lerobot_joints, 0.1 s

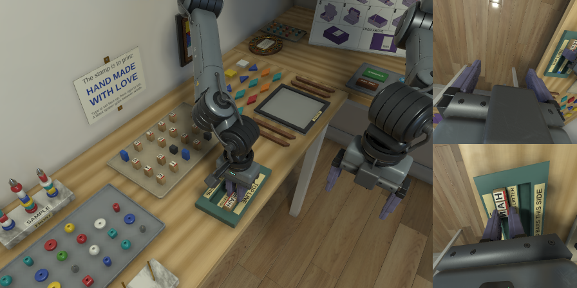R joints 21 6 -59 59 -43 -58 -89, 352 -16 37, 0 0 -100, 8 -100 0, 19. L joints -15 -9 12 115 -35 -100 20, 330 240 216, 0 0 -100, 0 -100 0, 94. Torso joints 772. Base. Camera 778 247 725, -56 -43 -71, -60 80 -1
{"right_j1.pos": 21.3, "right_j2.pos": 6.4, "right_j3.pos": -58.7, "right_j4.pos": 59.3, "right_j5.pos": -43.5, "right_j6.pos": -57.7, "right_j7.pos": -89.3, "right_grip.pos": 20, "left_j1.pos": -15.2, "left_j2.pos": -9.1, "left_j3.pos": 11.7, "left_j4.pos": 114.9, "left_j5.pos": -34.6, "left_j6.pos": -99.8, "left_j7.pos": 20.5, "left_grip.pos": 100, "t1.pos": 771.6, "forward.pos": 0.0, "left.pos": 0.0, "turn_left.pos": 0.0}

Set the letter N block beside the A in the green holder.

{"right_j1.pos": 21.3, "right_j2.pos": 6.4, "right_j3.pos": -58.7, "right_j4.pos": 59.3, "right_j5.pos": -43.5, "right_j6.pos": -57.7, "right_j7.pos": -89.3, "right_grip.pos": 35, "left_j1.pos": -15.2, "left_j2.pos": -9.1, "left_j3.pos": 11.7, "left_j4.pos": 114.9, "left_j5.pos": -34.6, "left_j6.pos": -99.8, "left_j7.pos": 20.5, "left_grip.pos": 100, "t1.pos": 771.5, "forward.pos": -0.2, "left.pos": -0.1, "turn_left.pos": 0.0}
